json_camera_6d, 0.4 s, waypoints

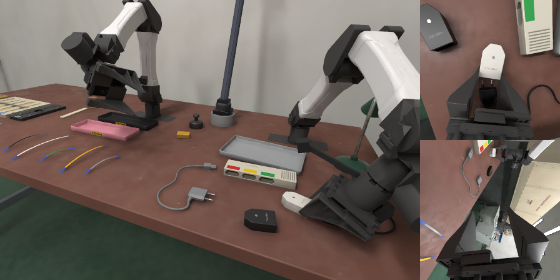R -195 -101 615, 64 62 -45, 48 -78 -40, 67. L 206 139 485, -34 71 62, 64 -30 71, 39. Camera 1135, 4 -91 -42
{"right": {"position": [-0.195, -0.101, 0.615], "rotation": [0.598, -0.042, 0.801, 0.478, -0.784, -0.397], "gripper": 0.067}, "left": {"position": [0.206, 0.139, 0.485], "rotation": [-0.687, -0.637, 0.349, 0.640, -0.302, 0.707], "gripper": 0.039}}

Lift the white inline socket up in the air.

{"right": {"position": [-0.142, -0.069, 0.578], "rotation": [0.239, 0.205, 0.949, 0.617, -0.787, 0.015], "gripper": 0.067}, "left": {"position": [0.197, 0.095, 0.475], "rotation": [-0.714, -0.619, 0.326, 0.603, -0.308, 0.736], "gripper": 0.030}}
